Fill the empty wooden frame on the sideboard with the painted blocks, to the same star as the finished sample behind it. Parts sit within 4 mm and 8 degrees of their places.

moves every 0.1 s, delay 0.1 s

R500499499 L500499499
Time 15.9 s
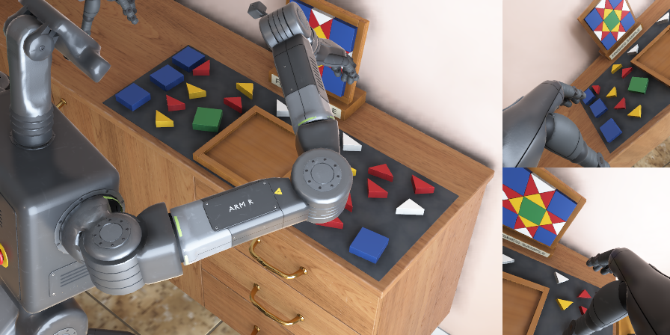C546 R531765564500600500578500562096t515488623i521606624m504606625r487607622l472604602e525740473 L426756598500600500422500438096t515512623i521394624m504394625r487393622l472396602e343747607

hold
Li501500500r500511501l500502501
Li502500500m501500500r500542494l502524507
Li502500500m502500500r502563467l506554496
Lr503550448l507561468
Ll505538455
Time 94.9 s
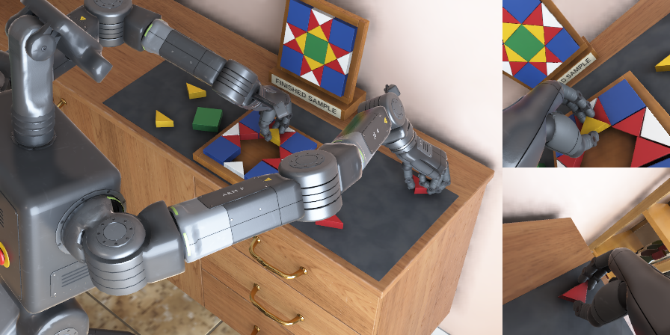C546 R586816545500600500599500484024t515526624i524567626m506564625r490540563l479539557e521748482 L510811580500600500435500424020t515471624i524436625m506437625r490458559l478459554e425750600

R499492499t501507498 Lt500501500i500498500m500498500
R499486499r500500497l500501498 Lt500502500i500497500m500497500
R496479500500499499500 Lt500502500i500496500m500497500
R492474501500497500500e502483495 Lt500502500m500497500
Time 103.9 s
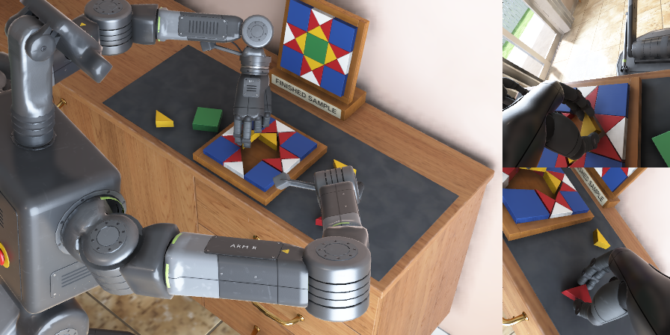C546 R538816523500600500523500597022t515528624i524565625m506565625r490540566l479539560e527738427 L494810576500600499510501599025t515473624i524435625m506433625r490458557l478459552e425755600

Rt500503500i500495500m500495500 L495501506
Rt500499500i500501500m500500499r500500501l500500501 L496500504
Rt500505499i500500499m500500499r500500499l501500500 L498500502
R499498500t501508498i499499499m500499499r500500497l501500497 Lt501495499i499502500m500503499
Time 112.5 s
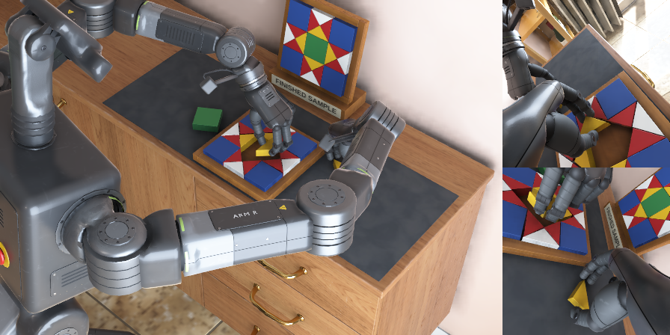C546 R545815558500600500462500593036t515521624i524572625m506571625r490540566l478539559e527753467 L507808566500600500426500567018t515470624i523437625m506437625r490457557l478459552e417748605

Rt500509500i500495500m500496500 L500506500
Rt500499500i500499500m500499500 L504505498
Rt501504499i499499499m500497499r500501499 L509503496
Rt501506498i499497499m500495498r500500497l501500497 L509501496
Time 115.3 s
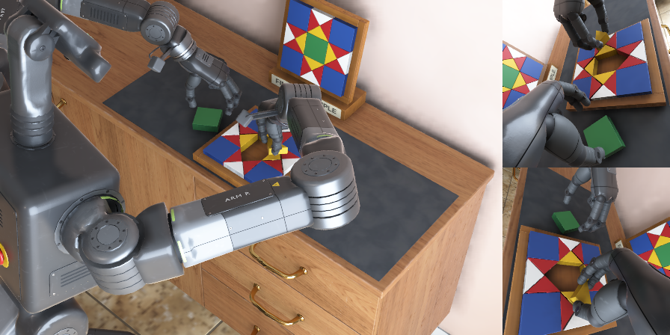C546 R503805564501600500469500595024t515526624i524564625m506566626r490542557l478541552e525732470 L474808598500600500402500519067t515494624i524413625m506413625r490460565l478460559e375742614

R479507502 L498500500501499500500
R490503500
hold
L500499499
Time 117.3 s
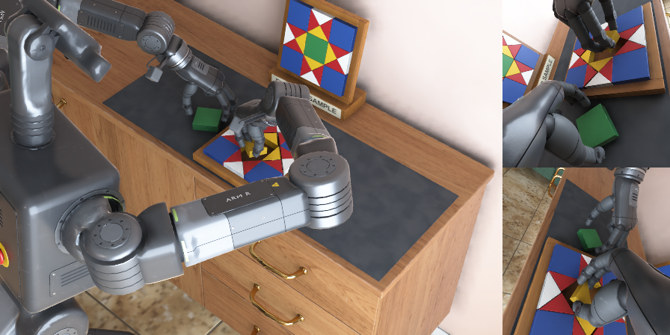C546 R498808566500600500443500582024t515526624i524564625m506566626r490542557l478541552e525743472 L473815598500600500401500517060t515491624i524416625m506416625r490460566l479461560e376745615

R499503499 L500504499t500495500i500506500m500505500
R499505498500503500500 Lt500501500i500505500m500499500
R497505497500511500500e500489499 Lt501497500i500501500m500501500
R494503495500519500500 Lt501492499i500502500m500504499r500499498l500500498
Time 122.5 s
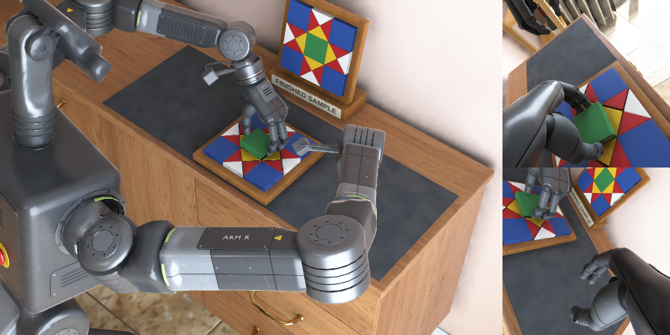C546 R543793526500600500510500599043t515518624i524576625m506576625r490540566l478539559e525727428 L503809571489599499425492566054t515488625i524419625m506419625r490458557l479459552e417747605

L503499501
L502499501
L500500501500500498500
L497502500500500495500
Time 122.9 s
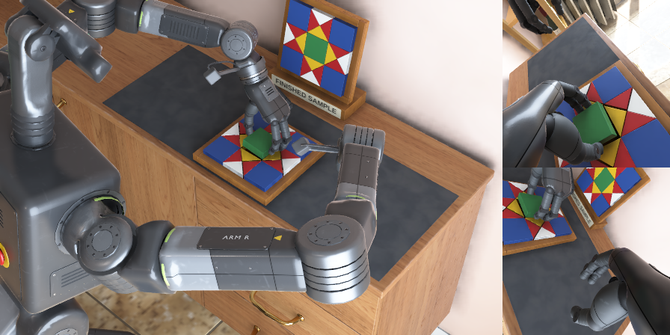C546 R543793526500600500510500599043t515518624i524576625m506576625r490540566l478539559e525727428 L504809572489599499425492566054t515488625i524419625m506419625r490458557l479459552e418747604

L496503500500500493500
L495503500500500493500
L496502500500500494500
L497501500500500496500
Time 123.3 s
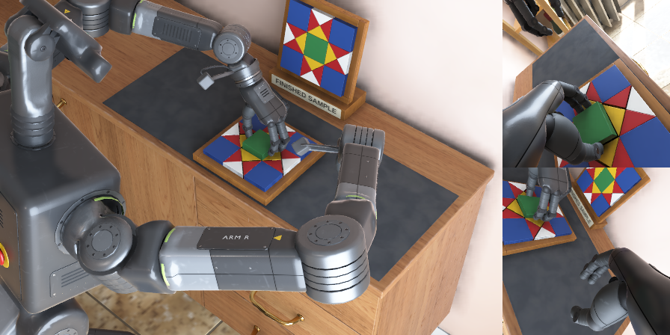C546 R543793526500600500510500599043t515518624i524576625m506576625r490540566l478539559e525727428 L503811572498600500424498566054t515488625i524419625m506419625r490458557l479459552e413749607

Lt499494499i499502500m500503499
Lt500498500i500501500m500501500
Lt500501500i500499500m500499500
Lt500501500
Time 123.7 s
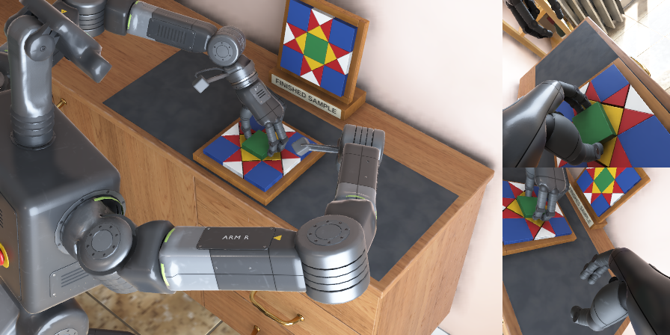C546 R543793526500600500510500599043t515518624i524576625m506576625r490540566l478539559e525727428 L503811572500600500424500566055t515489624i524419625m506419625r490458557l479459552e412749607

Lt500502500i500498500m500498500
Lt500502500i500497500m500497500
Lt500503500i500497500m500496500
L499497500t500503500m500496500
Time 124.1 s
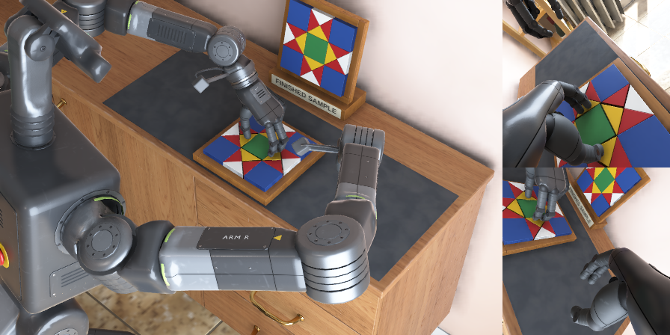C546 R543793526500600500510500599043t515518624i524576625m506576625r490540566l478539559e525727428 L503811572500600500425500566059t515491625i524416625m506417625r490458557l479459552e412749607

L498493500t500503500m500496500
L496483502500499500500t500501500i500499500r500500501l500500501
L492475505500496500500t500499500m500500501r500502503l500500503e490483505
L483470511500491500500m500501500r500501506l500501503
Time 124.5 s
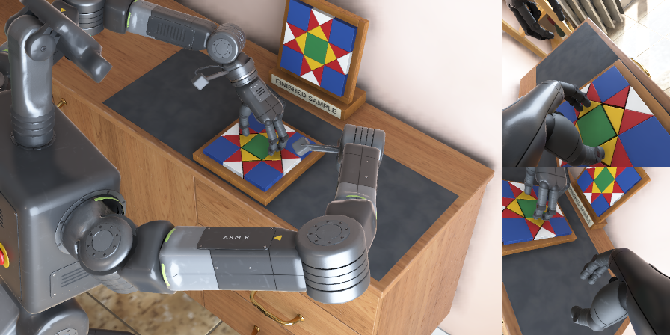C546 R543793526500600500510500599043t515518624i524576625m506576625r490540566l478539559e526727428 L502807572500600500424500565064t515493625i524415625m506413625r490458558l478459553e410746608

L473469518500485500500r500501505l500500503
L461472526500479500500r500500504l500500502
L453478532500475500500l500500502e442479512
L448487535500472500500r500500502
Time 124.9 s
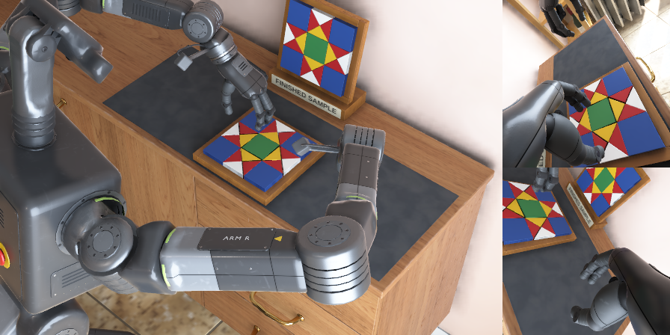C546 R543793526500600500510500599043t515518624i524576625m506576625r490540566l478539559e526727428 L489795580500600500410500544063t515492625i524415625m506414625r490460564l478459557e390736613

L447493536500471500500l500500501
L447498535499471501500l500500501
L449499535500472501500
L456499530500476501500l501501502
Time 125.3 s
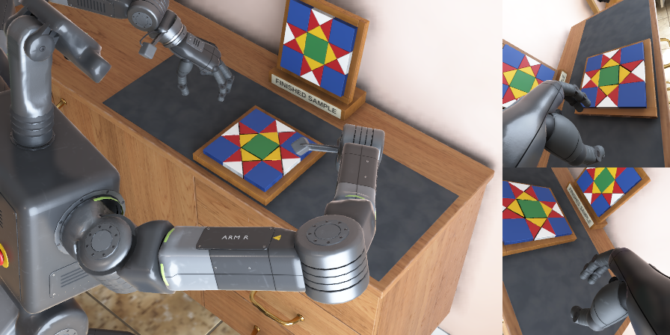C546 R543793526500600500510500599043t515518624i524576625m506576625r490540566l478539559e526727428 L467793595500600500400500504063t515492625i524415625m506414625r490460566l478460558e363737613

L463499525500479501500e460505493
L475499516500486501500
L485499510500492501500
L494499504500496501500
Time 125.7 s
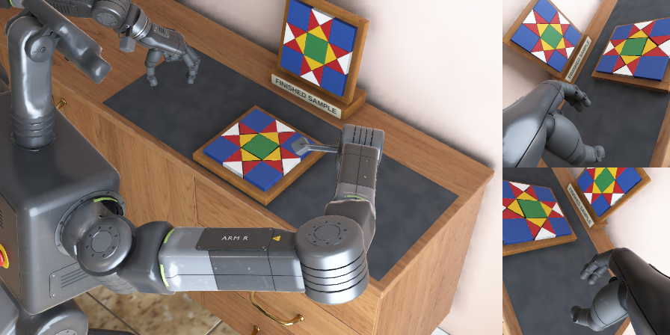C546 R543793527500600500510500599043t515518624i524576625m506576625r490540566l478539559e526728428 L453793604500600500402500478063t515492625i524415625m506414625r490460566l479461560e351739610

hold
L499499499
hold
hold
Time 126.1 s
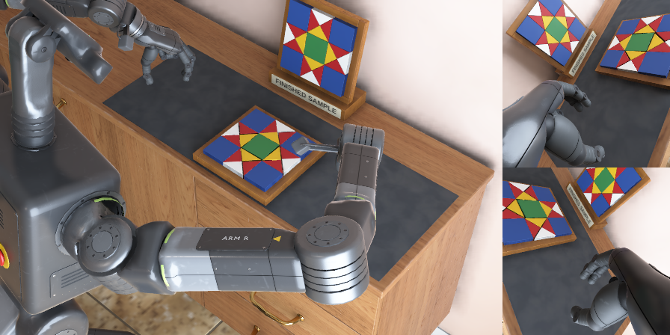C546 R543793527500600500510500599043t515518624i524576625m506576625r490540566l478539559e526728428 L452793605500600499403499475063t515492625i524415625m506414625r490460566l479461560e351739610

hold
hold
hold
hold
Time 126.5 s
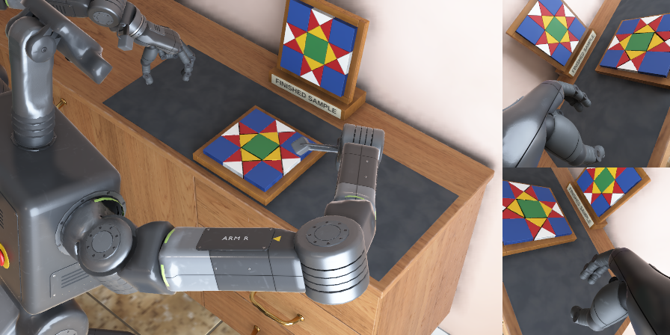C546 R543793527500600500510500599043t515518624i524576625m506576625r490540566l478539559e526728428 L452793605500600500403499476063t515492625i524415625m506414625r490460566l479461560e351739610

hold
hold
hold
hold
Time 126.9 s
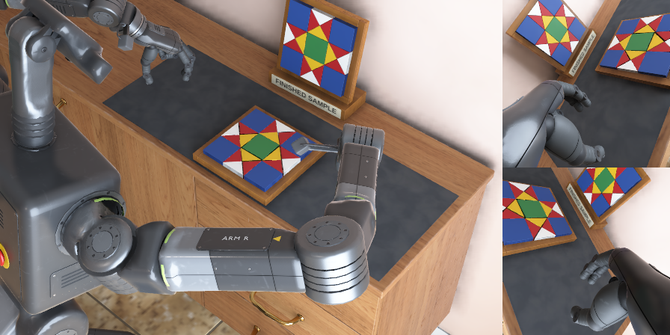C546 R543793527500600500510500599043t515518624i524576625m506576625r490540566l478539559e526728428 L452793605500600500403499476063t515492625i524415625m506414625r490460566l479461560e351739610

done
